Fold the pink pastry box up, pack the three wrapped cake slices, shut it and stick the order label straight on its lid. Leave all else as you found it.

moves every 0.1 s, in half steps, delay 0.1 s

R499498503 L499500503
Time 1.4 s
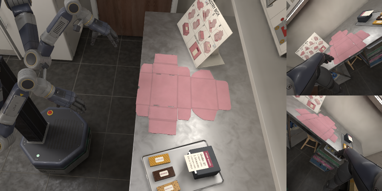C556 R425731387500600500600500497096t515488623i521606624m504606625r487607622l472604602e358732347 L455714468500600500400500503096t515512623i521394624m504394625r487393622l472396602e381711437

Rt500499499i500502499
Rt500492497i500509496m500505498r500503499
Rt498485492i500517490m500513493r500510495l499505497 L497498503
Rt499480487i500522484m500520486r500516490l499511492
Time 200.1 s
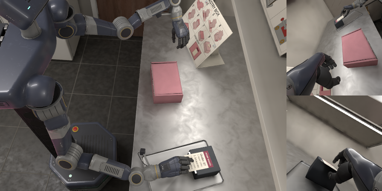C556 R556762333585550517549414510017t515524625i516569626m506543575r490540567l479539560e426752336 L553740497499600501453498588033t515477624i521429625m504429625r488428621l472426609e478708492

Rt500506500i500494500
Rt500505500i500494500
Rt500506500i500494500
Rt499506500i500493500
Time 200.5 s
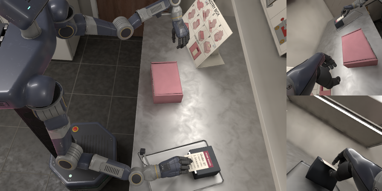C556 R556762333585550517549414510006t515532625i516562626m506543575r490540567l479539560e426752336 L553740497499600501453498588033t515477624i521429625m504429625r488428621l472426609e478708492

Rt499506500i500493500
Rt500506500i501493500
Rt500506499i501494499
Ri501495498r500500499
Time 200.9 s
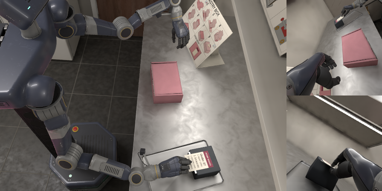C556 R556762333585550517549414510000t515539625i516555626m506543575r490540567l479539560e425752336 L553740497499600501453498588033t515477624i521429625m504429625r488428621l472426609e478708492

Rt501509497i502489496m500500498r500500498l500501499
Rt502515494i503483493m500500497r500500497l501500497
Rt502516493i503481492m500500497r500500497
Ri503480492m500500497r500500497l501500497
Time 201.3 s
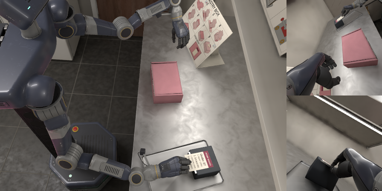C556 R556762333585550517549413510000t515542624i517554626m506543572r490540564l479539558e426752336 L553740497499600501453498588033t515477624i521429625m504429625r488428621l472426609e478708492

R496500501t501514494i502481492m500500497r500500497l501500497
R497492503m500500497r500500497
R496480501m500500497r500500497l500500498
R498466501499500504500e496490474
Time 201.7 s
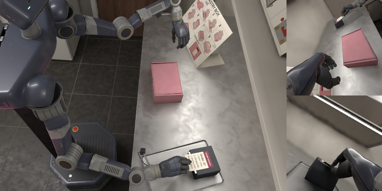C556 R556760333585550517549414510000t515542623i516553626m506543568r490540560l479539554e425752336 L553740497499600501453498588033t515477624i521429625m504429625r488428621l472426609e478708492

R500454500497500509500m500500497r500501497l500501498
R502448499497500511500
R504446501497500511500m500500497l500501498
R504442501499500509500
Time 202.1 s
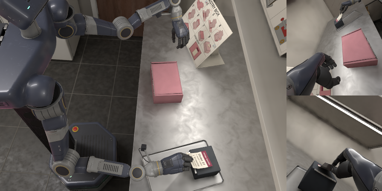C556 R556752333581556517555417511000t514543623i517552625m506543566r491541558l479540552e424749328 L553740497499600501453498588033t515477624i521429625m504429625r488428621l472426609e477708492

R501438502498500507500t503513495m500501498r499501499l500501499
R496436501498500507500
R491438499499500509500
R483440499499500511500i503482492m500501499r500501499l500501500
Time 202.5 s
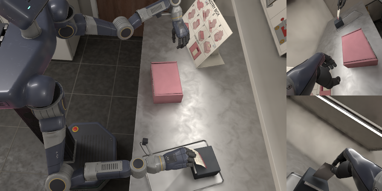C556 R557739333577561515560421512000t515543623i517552625m506544564r490541557l479541551e425736308 L553740497499600501453498588033t515477624i521429625m504429625r488428621l472426609e478708492

R478444497497500511500e516358413
R482466497499500509500e510408453
R492488501e506466486
Re504496499
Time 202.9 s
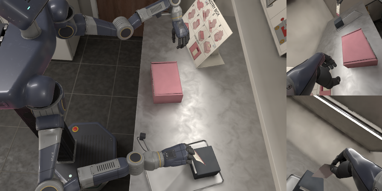C556 R553730332573567515566426512000t516542623i520552626m506545563r490542556l478542551e427709290 L553740497499600501453498588033t515477624i521429625m504429625r488428621l472426609e478708492

hold
R497498505
R493498542499500498500
R484498587499502496500e537494503
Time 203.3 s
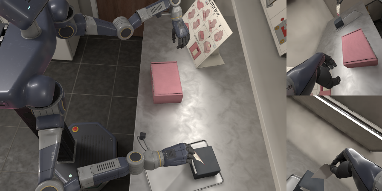C556 R553730334573567514566425513000t516542623i520552626m506545563r490542556l478542551e428709290 L553740497499600501453498588033t515477624i521429625m504429625r488428621l472426609e478708492

R480498609500504494500e549502509
R481498611500504494500e559512519
R481498611501504496500t503513495r500501499e563522526
R480500609501504496500
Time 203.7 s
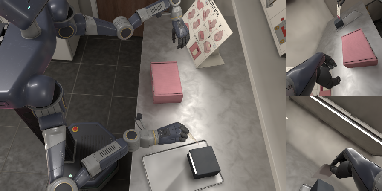C556 R550729357576564513563423511000t516542623i520552626m506545563r490542556l478542551e437709291 L553740497499600501453498588033t515477624i521429625m504429625r488428621l472426609e478708492

R480500609500504494500
R480498609500504494500
R480498609501504496500
R480500609501504496500
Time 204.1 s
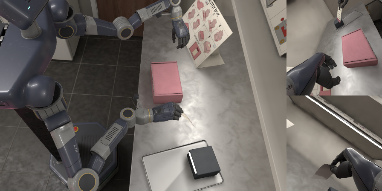C556 R545729384579560511560420508000t516542623i520552626m506545563r490543556l478542551e455719305 L553740497499600501453498588033t515477624i521429625m504429625r488428621l472426609e478708492

R480500607500504494500
R480502607500504494500e558534590
R482504607500504494500t504513495e554528596
R482506609500502494500e548524602
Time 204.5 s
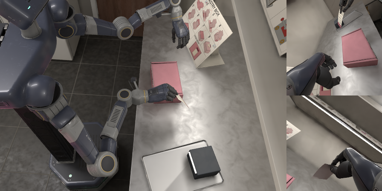C556 R542730405581557508557418507000t516542623i520552626m506545563r490543556l478542551e465726320 L553740497499600501453498588033t515477624i521429625m504429625r488428621l472426609e478708492

R480508609502502493500e541518607
R480508607502504493500e535510609
R480508607500504494500e527504611
R480510607501502496500e522496613
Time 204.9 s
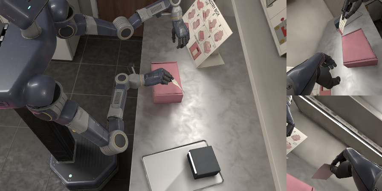C556 R539732429584554506553416505000t516542623i520552626m506545563r490543556l478542551e474730343 L553740497499600501453498588033t515477624i521429625m504429625r488428621l472426609e477708492

R480510607501502496500e515490613
R481508603500502494500e506486611
R483504566501502496500e500488573
R490500522t505513495i501482491
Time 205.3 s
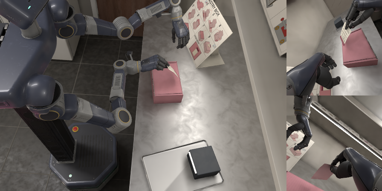C556 R535734452586550504550414503000t516542623i520552626m506545563r490543556l478542551e477729368 L553740497499600501453499588033t515477624i521429625m504429625r488428621l472426609e477709492

hold
hold
Rt506514495i503484493
hold
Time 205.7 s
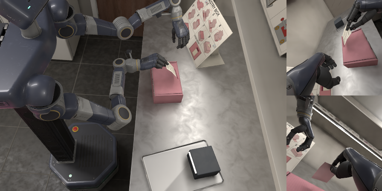C556 R535734453586550504550414503000t516542623i517551625m506545563r490543556l478542551e477728371 L553740497499600501453498588033t515477624i521429625m504429625r488428621l472426609e477709491

R499500498 L497498499
Ri502482492
hold
R499498496
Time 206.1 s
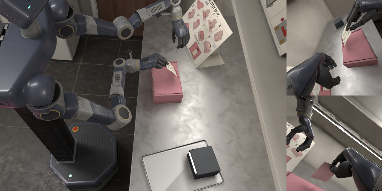C556 R535734453586550504550414503000t517542624i518552625m506545563r490543556l478542551e477728371 L553740497499600501453499588033t515477624i521429625m504429625r488428621l472426609e478708492

hold
R497500497502500499500 L497498497
R493522498512508492500
R489546497522514484500 L496498493
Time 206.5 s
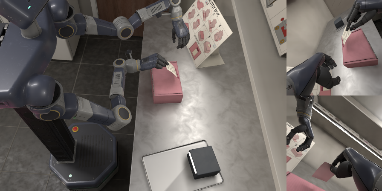C556 R535735453587549504549413501000t517542624i517552625m506545563r490543556l478542551e477728371 L553740497499600501453499588033t515477624i521429625m504429625r488428621l472426609e478708491

R487550500521512487500 L491502465
R491542499512508492500 L486504431
R490534495506504494500 L484504413
R486526494503502495500e493504511 L484504411
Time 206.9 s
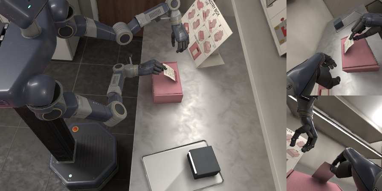C556 R533745453591540503541410486000t517542624i517552625m506545563r490543556l478542551e471733378 L551741485500600501453499588033t515477624i521429625m504429625r488428621l472426609e476717485

R482524495e495502510 L484506413
R480524498499500496500 L484508413
R483528499501500496500 L483508415
R485528499501500496500 L484510417
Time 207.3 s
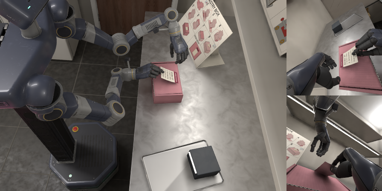C556 R530751453592538503538409486000t517542624i517552625m506545563r490543556l478542551e469734379 L548743468499600501453498588033t515477624i521429625m504429625r488428621l472426609e474724477

R487528498501500496500 L487526426
R491526497501500496500 L489544440
R493516498 L491534465
hold
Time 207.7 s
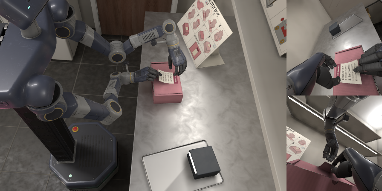C556 R528757452594535503535408485000t517542624i517552625m506545563r490543556l478542551e466736382 L546749454499600501453498588033t515477624i521429625m504429625r488428621l472426609e470730470

R497500499
hold
hold
hold
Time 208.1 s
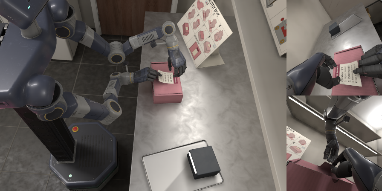C556 R528757453594535503535408485000t517542624i517552625m506545563r490543556l478542551e466736382 L546750453499600501453499588034t515477624i521429625m504429625r488428621l472426609e469731469

R497498497499496498500
R494498496499492498500
R492498496500492500500t504513495
R492498496500492500500
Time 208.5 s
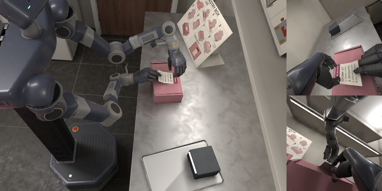C556 R527757452594535506535407487000t517542624i517552625m506545563r490543556l478542551e466736380 L546750454499600501453499588034t515477624i521429625m504429625r488428621l472426609e469731469

hold
hold
hold
R502486499501500502500 L502480508
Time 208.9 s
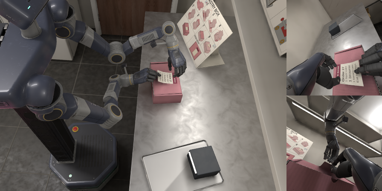C556 R527757452593535509536407488000t516542624i517552625m506545563r490543556l478542551e466737378 L546750453499600501453499588034t515477624i521429625m504429625r488428621l472426609e469731469

R504474499501500504500e514490491 L506462517
R508470498499500504500e518488490 L505456522
R508472499499500504500 L505458523
R510472499499500504500 L505458522
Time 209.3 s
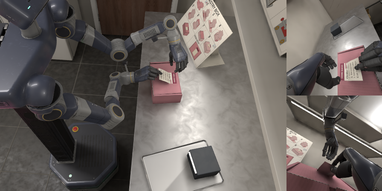C556 R528752452592537509538408488000t516542624i517552625m506545563r490543556l478542551e469735376 L547743457499600501453499588034t515477624i521429625m504429625r488428621l472426609e472728471

R510470499 L504460520
R512472498501500502500 L502474512
R512474498499500504500
R510476497
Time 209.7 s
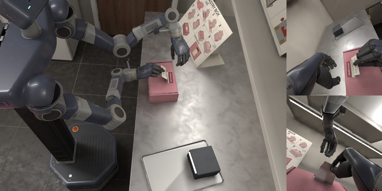C556 R531747453591540509541409488000t516542624i517551625m506545563r490543556l478542551e471734375 L549736461499600501453499588034t515477624i521429625m504429625r488428621l472426609e475723473

R505478496
R501478497
R499480498e510490497
R497488499
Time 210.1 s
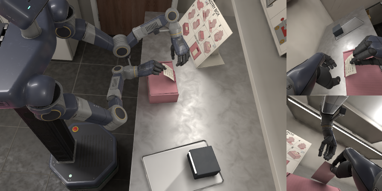C556 R533742452591541509542410489000t517542624i517552625m506545563r490543556l478542551e473732373 L549736461499600501453499588034t515477624i521429625m504429625r488428621l472426609e475723473

hold
hold
R491500499499498498500
R484502501496498495500
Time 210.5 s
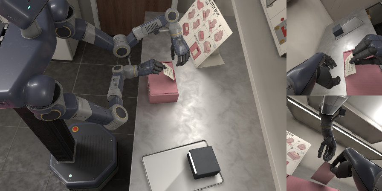C556 R532741452591541509542410489000t517542624i517552625m506545563r490543556l478542551e473732373 L549736461499600501453499588034t515477624i521429625m504429625r488428621l472426609e475723473

R480504502494500494500
R478506503494498494500
R480506502496498493500
R482502502496498493500
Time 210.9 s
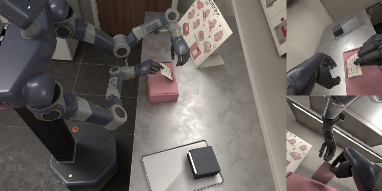C556 R528742453592537508538408493000t517542624i517552625m506545563r490543556l478542551e472733373 L549736461499600501453499588034t515477624i521429625m504429625r488428621l472426609e475723473

R487500500
R495500497499500498500t503513495
hold
hold
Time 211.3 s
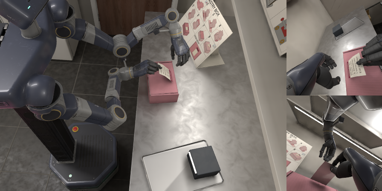C556 R527743453593535508535406495000t516542624i517552625m506545563r490543556l478542551e471734374 L549736461499600501453499588034t515477624i521429625m504429625r488428621l472426609e475723473

R494510500501498497500
R489522499500498494500 L495500497
R484524497e496504506 L489512491
R482522497 L481524485
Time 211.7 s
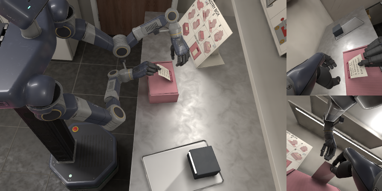C556 R525746454594532509533406495000t516542624i517552625m506545563r490543556l478542551e470734374 L548737461499600501453499588034t515477624i521429625m504429625r488428621l472426609e475723473

R484522497 L477528482
R484524497 L477530482500498500500
R486524496 L477530482
R489524497 L478530484
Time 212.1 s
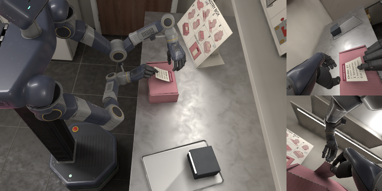C556 R522752453594532509533406495000t516542624i517552625m506545563r490543556l478542551e468736375 L543744457499600501452499588034t515477624i521429625m504429625r488428621l472426609e469731471

R489524497 L478530484
R491524497 L478528484500498500500
R495516497 L486516490
L494504496
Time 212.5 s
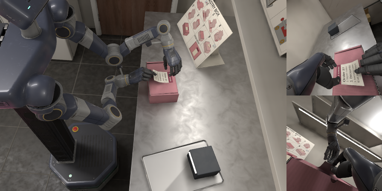C556 R520757453594532509532406495000t516542624i517552625m506545563r490543556l478542551e466738377 L539750454499600501451499587034t515477624i521429625m504429625r488428621l472426609e465736469

hold
hold
L493518498500498500500
L491538499
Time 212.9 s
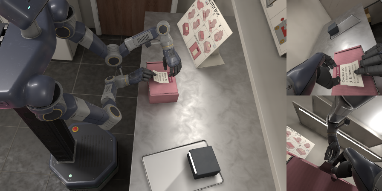C556 R520757453594532509533406495000t516542624i517552625m506545563r490543556l478542551e465738377 L539750454499600501451499587034t515477624i521429625m504429625r488428621l472426609e465736469

L493538498500498500500
L497530499
Rt502512496i503481492 L497526499
L497524499
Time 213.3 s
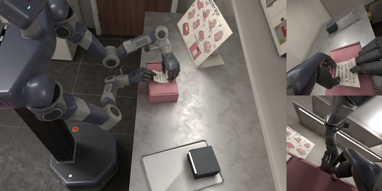C556 R520757453594532509533406495000t516542624i517552625m506545563r490543556l478542551e466738377 L539759454499600501450499586034t515477624i521429625m504429625r488428621l472426609e461739469

L497516499
Rt502515494i503483492 L497516499
Li501499501
hold
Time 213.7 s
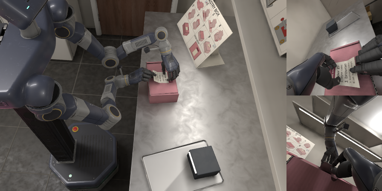C556 R520757453594532509533406495000t516541624i517550625m506545563r490543556l478542551e465738377 L539759454500600501450499586034t515478624i521430625m504429625r488428621l472426609e460739469

R497496499t502511496i502487494 Lt500495500i500501500m500501500
R497494499t501503499i501495498 Lt500490499i500504499m500502500
R497492499t500499500i500501500
R497490499t500498500i500502500 Lt500492499
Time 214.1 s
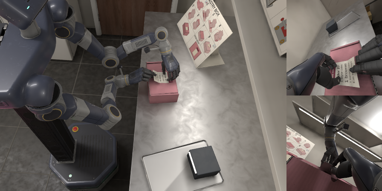C556 R521757453594532509533406495000t516540624i517551625m506545563r490543556l478542551e466738377 L539759454500600501450499586031t515477624i521431625m504430625r488428621l472426609e460739469

R493490498t500498500i499504500e506494498 Lt500496499i500499500m500500501
R474494498t500497499i499505500e501498497 Lt500499500
R455496496t500493499i499510500m500498503r500498504l501498502e492508494 Lt501500500
R440496496t500494498i499509500m500499504r500499504l500499503e487512494 Lt500502501i500497501m500497501
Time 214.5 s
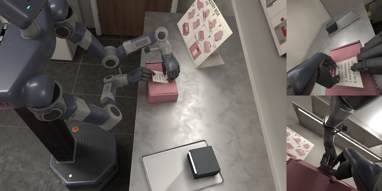C556 R518755453594532508533406495003t515532625i516555625m506545563r490543556l478542551e466737376 L539760454500600501450499587023t515473623i521434624m504434624r488428621l472426609e460739469

R434496496500498500500m500500506r500498507l501498506
R434502496t499500498m500500504 Lt497502500
R443508493499500504500t499501499m500498505r500500504l500500503e469524489 Lt498502500
R464522486495500512500t499501500m500498504r500500502l500500502 Lt498504500i500495501m499496501
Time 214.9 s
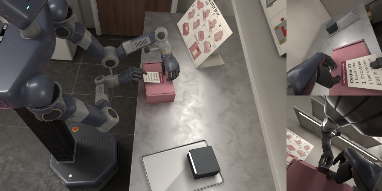C556 R505755452594532509533406495011t515527623i516563625m506544569r490540563l479539557e463740375 L539759454500600501450500586027t516475624i521433624m504432624r488428621l472426609e460739469

R487536479493498519500m500500505r500500502l500500502 Lt500502500
R500544475492498521500t500502501m500500502 Lt500502501i500494502m499495502
R502544474491500524500m500501502r500500502 Li500493502
R502542474491498524500t497500501 Lm500495502
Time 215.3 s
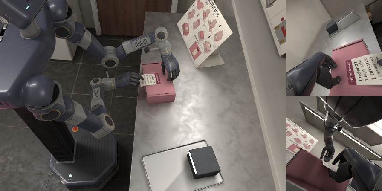C556 R502765447587548507548412501008t516530624i515563625m506543573r490541565l479540559e457745367 L539759454500600500450500586031t515477624i521432625m504430625r488428621l472426609e460739469

R506536479493498519500t498499500e498504473 Lt499502500i499493501
R517528488495500512500t499503499i500496499
R523510499t501511497i501491497m500500498r500500498l500500498 Li500493501
R525504498t502516495i502487496m500500497r500500497
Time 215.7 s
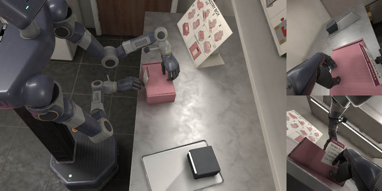C556 R504770444583556507556417505002t515533623i516558623m506543574r490541566l479540559e457746364 L539759454500600500450500586033t515478624i521431625m504430625r488428621l472426609e460739469

R525504498m500500497l501500497 Li500492501
R517502501t501507498i500497500m500500497r500500497 Lm501496502
R510502499t499491503i497515505m500500502r500500502l500500502 Lt500499500m501497502
Ri497517506r500500502l500499502
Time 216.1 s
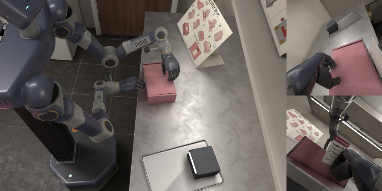C556 R507771444583556507556417505000t515539622i517550621m506543570r490541563l479540556e458746364 L539759454501600500450501586036t515478624i521427625m504428625r488428621l472426609e460739469

Ri497520505m500500502l500499502 Lm501498502
Rt500496501i497519504m500500502r500500502l500500502 Li500498501
Ri497519503l500500501 Li500500501
Ri497518503 Li500501500m500500501
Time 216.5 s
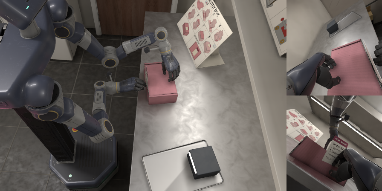C556 R507772444582556507556417505005t515531624i516558624m506543574r490540566l479539559e458746364 L539759454501600500449501586037t515478624i521425626m504427626r488428621l472426609e460739469

R506496498i497519503 L493510498i500502500m500500501
R501496497i497519503 L493492498i501503499
R497496497 L494474500i501504499m500501501
Ri499505501 L497456499m500501500
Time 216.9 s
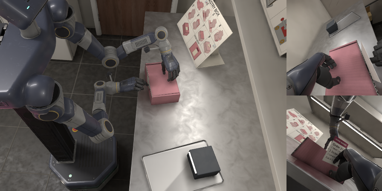C556 R507771444582556507556417505013t515530625i514574627m507543574r490540566l479539560e457746364 L539758454500600500450499586036t515478624i521427626m504427627r488428621l472426609e460739469

Ri500496500 L496456499m500502499
R496498499i501493499 L497474499
Ri501490498 L497492499m500501499
Ri501491499
